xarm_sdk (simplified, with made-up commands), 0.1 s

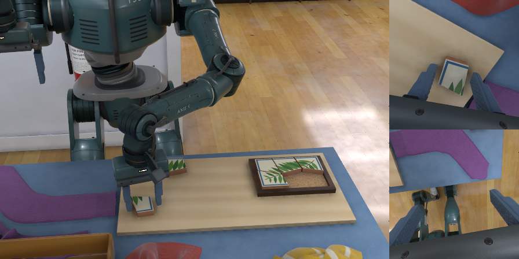R 366 -226 270, 0 0 -100, 0 -100 0, 110. L 551 30 37, -1 -1 -100, 14 -99 1, 55. Base. Camera 1341 16 738, -83 14 -55, 17 99 -1
right.set_servo_cartesian([365.8, -225.8, 270.3, -180.0, 0.0, 0.0])
right.set_gripper_position(850)
left.set_servo_cartesian([551.3, 29.9, 37.2, 179.7, 0.3, 7.8])
left.set_gripper_position(427)
base.move(0.0, 0.0, 0.0)

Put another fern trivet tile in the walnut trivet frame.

right.set_servo_cartesian([365.7, -225.8, 270.3, -180.0, 0.0, 0.0])
left.set_servo_cartesian([551.2, 29.9, 32.2, 179.7, 0.3, 7.8])
left.set_gripper_position(226)
base.move(-0.1, 0.0, 0.0)
